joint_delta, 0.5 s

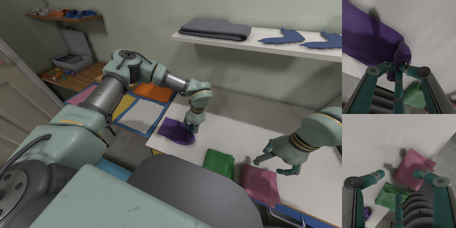R joints 93 58 -97 127 -124 103 37, 392 -266 859, 0 0 -100, -100 0 0, 72, tips 0 -44 146, 38 22 147, -38 22 147. L joints 96 20 -109 103 -113 85 27, 463 53 814, 0 0 -100, 86 -51 0, 5, tips 0 9 146, 10 -7 146, -9 -6 146. Torso joints 289. Base. Head 22 48. Camera 99 28 1322, 62 25 -75, 37 -93 0

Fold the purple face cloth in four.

R501499500499500502500501t500500500i501500500m500500500 L498538510522502482492511t500480488i475516481m525515481 B500500500 E499500
